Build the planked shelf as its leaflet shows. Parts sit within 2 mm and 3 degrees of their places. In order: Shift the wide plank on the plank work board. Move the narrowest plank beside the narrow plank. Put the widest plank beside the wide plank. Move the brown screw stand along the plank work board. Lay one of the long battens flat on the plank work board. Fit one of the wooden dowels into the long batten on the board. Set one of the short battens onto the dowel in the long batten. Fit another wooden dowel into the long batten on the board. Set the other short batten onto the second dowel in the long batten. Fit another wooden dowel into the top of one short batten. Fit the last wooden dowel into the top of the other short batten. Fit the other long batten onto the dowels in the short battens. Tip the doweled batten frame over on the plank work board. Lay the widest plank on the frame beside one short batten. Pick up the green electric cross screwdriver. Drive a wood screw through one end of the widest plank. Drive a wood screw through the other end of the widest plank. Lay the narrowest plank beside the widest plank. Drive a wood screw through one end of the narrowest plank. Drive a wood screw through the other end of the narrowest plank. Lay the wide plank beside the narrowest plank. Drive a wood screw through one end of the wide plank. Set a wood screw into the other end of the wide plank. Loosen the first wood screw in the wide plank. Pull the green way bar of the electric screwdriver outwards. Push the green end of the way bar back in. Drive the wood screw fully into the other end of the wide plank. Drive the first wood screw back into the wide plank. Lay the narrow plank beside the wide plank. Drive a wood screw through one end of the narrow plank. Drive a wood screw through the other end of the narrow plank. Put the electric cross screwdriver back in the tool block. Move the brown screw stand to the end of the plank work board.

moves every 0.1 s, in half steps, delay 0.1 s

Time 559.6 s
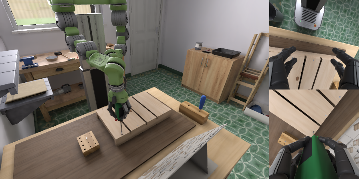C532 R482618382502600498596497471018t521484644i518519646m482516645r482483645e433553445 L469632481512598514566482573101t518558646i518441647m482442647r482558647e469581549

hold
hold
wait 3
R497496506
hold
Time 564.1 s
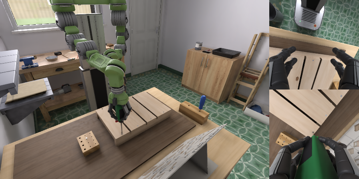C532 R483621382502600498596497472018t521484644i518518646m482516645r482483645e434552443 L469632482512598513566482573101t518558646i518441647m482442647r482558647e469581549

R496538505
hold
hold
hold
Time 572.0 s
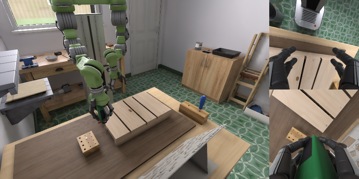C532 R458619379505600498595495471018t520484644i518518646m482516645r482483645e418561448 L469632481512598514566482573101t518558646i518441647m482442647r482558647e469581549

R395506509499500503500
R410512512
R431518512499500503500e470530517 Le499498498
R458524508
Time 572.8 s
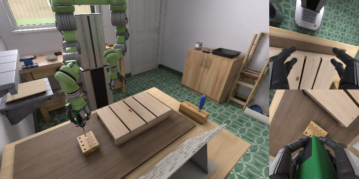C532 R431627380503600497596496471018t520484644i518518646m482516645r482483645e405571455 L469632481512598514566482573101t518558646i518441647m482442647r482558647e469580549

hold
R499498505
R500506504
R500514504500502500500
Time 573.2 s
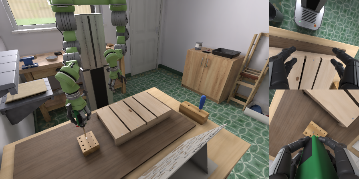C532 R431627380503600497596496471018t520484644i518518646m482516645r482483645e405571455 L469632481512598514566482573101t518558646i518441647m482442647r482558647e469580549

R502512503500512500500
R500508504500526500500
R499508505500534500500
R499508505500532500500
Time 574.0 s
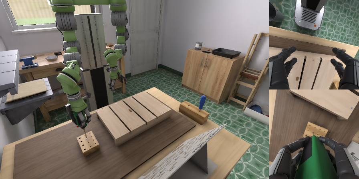C532 R431629380503600496586496449018t520484644i518518646m482516645r482483645e405571456 L469632481512598514566482573101t518558646i518441647m482442647r482558647e469581549

hold
hold
hold
hold
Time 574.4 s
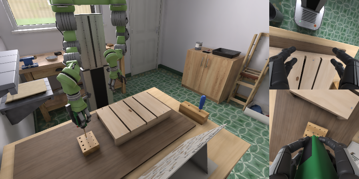C532 R431629380503600496586496449018t520484644i518518646m482516645r482483645e405571456 L469632481512598514566482573101t518558646i518441647m482442647r482558647e469581549

hold
R498484504 L510500517500498500500
R498460504 L520500535500492500500
R501434502500500500500 L534498556500484500500
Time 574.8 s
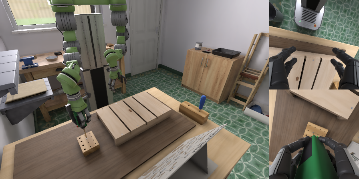C532 R431629381503600496586496449018t520484644i518518646m482516645r482483645e405571456 L470632482512598514566482573101t518558646i518441647m482442647r482558647e469581550

R508426509 L542498570498480501500
R533432530497500499500 L545500575500478500500
R560444553493500499500 L541500569500480500500
R574460577493500499500 L532500553502486499500
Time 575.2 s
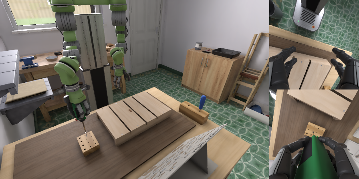C532 R433616382503600496586495449018t520484644i518518646m482516645r482483645e405566457 L477632494510598514556483581101t518558646i518441647m482442647r482558647e470580562

R571474596493500499500 L525500539502492499500
R553484610e498516577 L515500522502496499500
R535486618497500499500
R515488623
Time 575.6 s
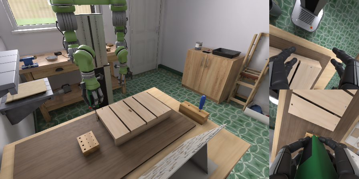C532 R447610400503599490586492449018t520484644i518518646m482516645r482483645e407567471 L483632503508598516550482585101t518558646i518441647m482442647r482558647e469579569

R500488625504498500500 L497498502
R486492621507500501500
R478496611508500502500 Le500508500
R471504590510500501500
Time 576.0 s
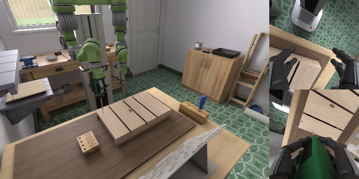C532 R448608424504599490586492449018t520484644i518518646m482516645r482483645e400568488 L483632503509598516550482585101t518558646i518441647m482442647r482558647e469579569

R471508570510500501500
R478518542508500502500
R487522521
R493516508
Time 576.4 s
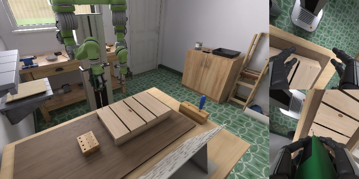C532 R443609439503600495586495449018t520484644i518518646m482516645r482483645e393570497 L483632503509598516550482585101t518558646i518441647m482442647r482558647e469580569

R498506504
Re508536493
Re508536493
hold
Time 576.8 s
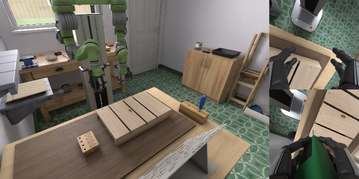C532 R443612440502600496586496449018t520484644i518518646m482516645r482483645e392570498 L483632503509598516550482585101t518558646i518441647m482442647r482558647e469580569

hold
R498498501
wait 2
R500498500
Re508536493
hold
R499502503
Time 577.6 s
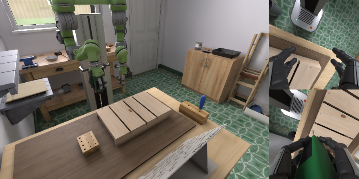C532 R443612440502600496586496449018t520484644i518518646m482516645r482483645e392571497 L483632503509598516550482585101t518558646i518441647m482442647r482558647e469580569

R499510503
R499518503e498520501 Le500498500
R502522503
R503522505
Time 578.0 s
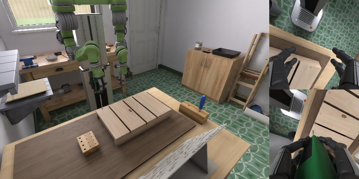C532 R443614440502600496586496449018t520484644i518518646m482516645r482483645e392572498 L483632503509598516550482585101t518558646i518441647m482442647r482558647e469580569

R502520503
R500514504
R499506503
L498500501
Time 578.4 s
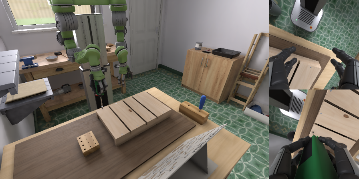C532 R443618440502600496586496449018t520484644i518518646m482516645r482483645e392575498 L483632503509598516550482585101t518558646i518441647m482442647r482558647e469580569

hold
hold
hold
hold
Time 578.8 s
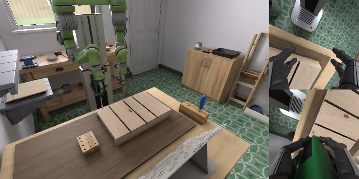C532 R443619440502600496586496449018t520484644i518518646m482516645r482483645e392575498 L482632503509598516550482585101t518558646i518441647m482442647r482558647e469580569

R501506502
R501512502
R501516502
R500518500
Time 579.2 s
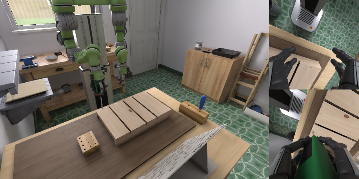C532 R443619440502600496586497449018t520484644i518518646m482516645r482483645e392575498 L482632503509598516550482585101t518558646i518441647m482442647r482558647e469580569

R500520500
hold
R501520502
R499522503
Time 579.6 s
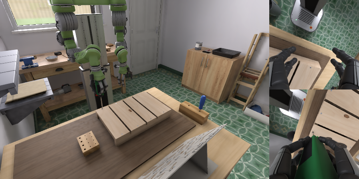C532 R443619440502600495586496449018t520484644i518518646m482516645r482483645e392575498 L482632503509598516550482585101t518558646i518441647m482442647r482558647e469580569

hold
hold
R500522504
hold
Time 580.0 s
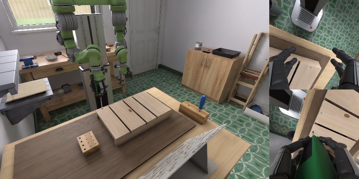C532 R443619440501600495586496449018t520484644i518518646m482516645r482483645e392576498 L482632503509598516550482585101t518558646i518441647m482442647r482558647e469580569

hold
hold
R501520502
R501522502
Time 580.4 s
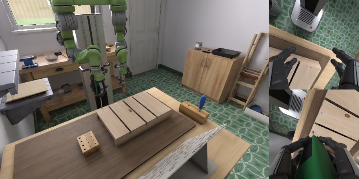C532 R443620440501600495586497450018t520484644i518518646m482516645r482483645e392576498 L482632503509598516550482585101t518558646i518441647m482442647r482558647e469580569

hold
R500520504
hold
hold
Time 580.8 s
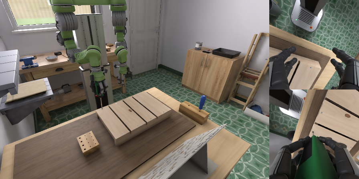C532 R443620440501600495586497450018t520484644i518518646m482516645r482483645e392576498 L482632503509598516550482585101t518558646i518441647m482442647r482558647e469580569

hold
hold
hold
R499520503
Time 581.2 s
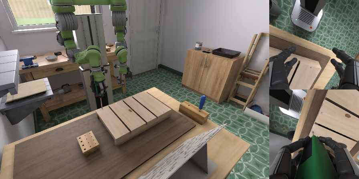C532 R443620440501600495586497450018t520484644i518518646m482516645r482483645e392576498 L482632503509598516550482585101t518558646i518441647m482442647r482558647e469580569

R499524503
R498528501
R498530501
R496532500
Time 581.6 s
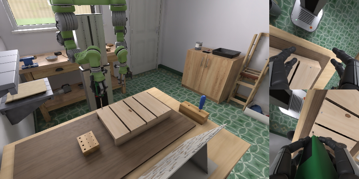C532 R443621440501600495586496450018t520484644i518518646m482516645r482483645e392576498 L482632503509598516550482585101t518558646i518441647m482442647r482558647e469580569

hold
R496532500
hold
R498532501
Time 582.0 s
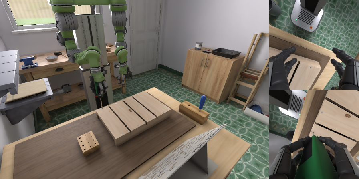C532 R443621440502600495587496450018t520484644i518518646m482516645r482483645e392577498 L482632503509598516550482585101t518558646i518441647m482442647r482558647e469580569

R498532501
R498532501
R498534501
hold
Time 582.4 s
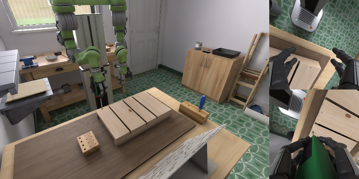C532 R443621440502600495587496450018t520484644i518518646m482516645r482483645e392577498 L482632503509598516550482585101t518558646i518441647m482442647r482558647e469580569

hold
hold
hold
hold
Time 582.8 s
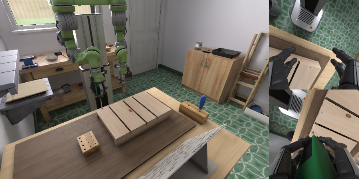C532 R443622440502600495587496450018t520484644i518518646m482516645r482483645e392577498 L482632503509598516550482585101t518558646i518441647m482442647r482558647e469580569

hold
R497532502
hold
hold
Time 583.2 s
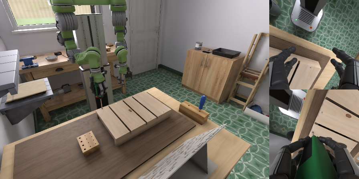C532 R443622440502600495587496450018t520484644i518518646m482516645r482483645e392577498 L482632503509598516550482585101t518558646i518441647m482442647r482558647e469580569

hold
R498532501
hold
hold
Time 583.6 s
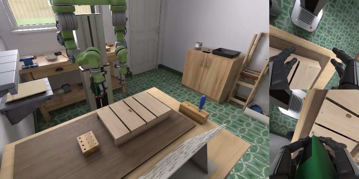C532 R443622440502600495587496450018t520484644i518518646m482516645r482483645e392577498 L482632503509598516550482585101t518558646i518441647m482442647r482558647e469580569

hold
R498532501
hold
hold
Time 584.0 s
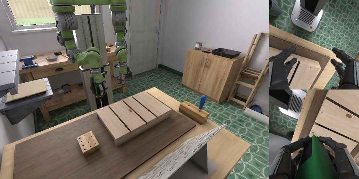C532 R443623440502600495587496450018t520484644i518518646m482516645r482483645e392578498 L482632503509598516550482585101t518558646i518441647m482442647r482558647e469580569

hold
R498532501
hold
hold
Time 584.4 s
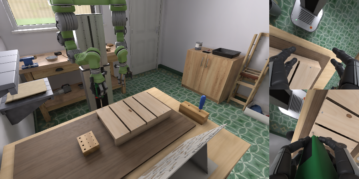C532 R443623440502600495587496451018t520484644i518518646m482516645r482483645e392578498 L482632503509598516550482585101t518558646i518441647m482442647r482558647e469580569

hold
R497532502
hold
hold
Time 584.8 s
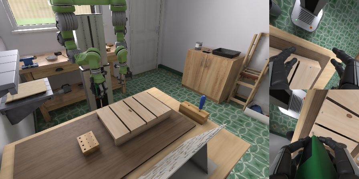C532 R443623440502600495587496451018t520484644i518518646m482516645r482483645e392578498 L482632503509598516550482585101t518558646i518441647m482442647r482558647e469580569

hold
R498532501
hold
R498532501
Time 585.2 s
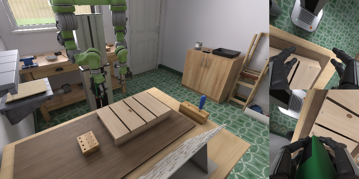C532 R443624440502600495587496451018t520484644i518518646m482516645r482483645e392578498 L482632503509598516550482585101t518558646i518441647m482442647r482558647e469580569

hold
hold
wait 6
R497512502
R497490502
